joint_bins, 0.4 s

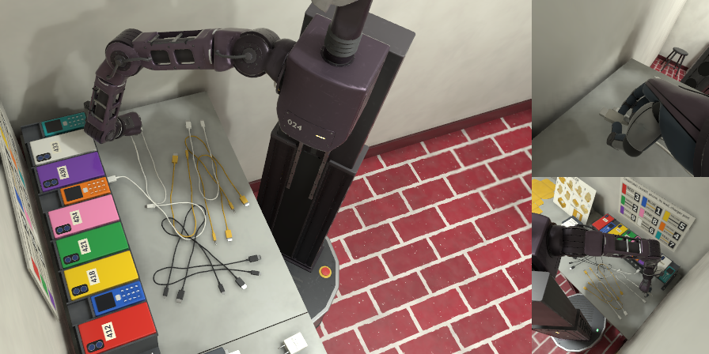R joints 34 71 -108 65 101 -62 -149, 81 -529 40, -23 -36 -90, -85 52 2, 5, tips 15 26 90, 15 50 92, 6 37 55, -8 34 50, -17 33 46. Torso joints 838. Base. Camera 892 140 1450, -52 -14 -84, -44 89 12

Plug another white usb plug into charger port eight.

137 147 130 155 115 123 141 0 128 128 128 128 128 128 128 129 126 127 129 126 128 129 127 128 128 128 128
